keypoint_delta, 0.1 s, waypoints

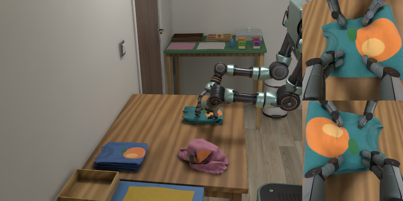R 252 825 1776, -42 76 -49, -91 -38 20, 40, tips 0 -29 145, 12 28 146, -12 28 146. L 230 826 1674, -18 76 62, 91 37 -20, 40, tips 0 29 145, 12 -28 146, -12 -28 146. Base. Camera 861, -3 39 92, 100 7 0

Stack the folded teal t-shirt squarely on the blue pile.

R500501500504502500496498502t500499500i500501500m500501500 L500500501504502498496499500t500502500i500499500m500500500 B500500500
